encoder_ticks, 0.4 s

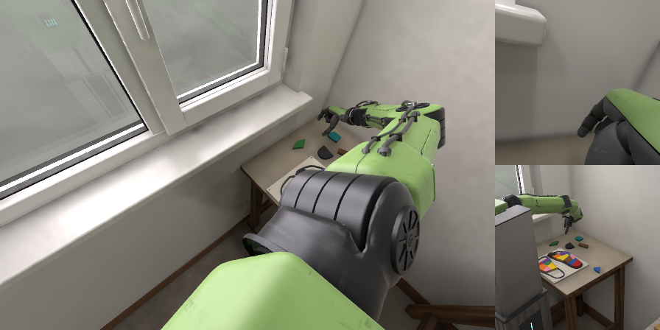R joints -40 74 43 28 116, 269 -748 98, 31 15 -94, 70 -70 12, 45, tips 15 5 124, 15 88 125, 6 43 74, -10 40 66. Torso joints 772. Base. Head -49 56. Camera 97 -54 715, 37 -43 -82, -75 -66 0
1596,2888,2541,2369,3366,45,15,5,124,15,88,125,6,43,74,-10,40,66,772,0,0,2048,1493,2679

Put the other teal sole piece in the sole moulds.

1507,2965,2469,2456,3146,45,15,5,124,15,88,125,6,43,74,-10,40,65,772,0,0,2048,1494,2679
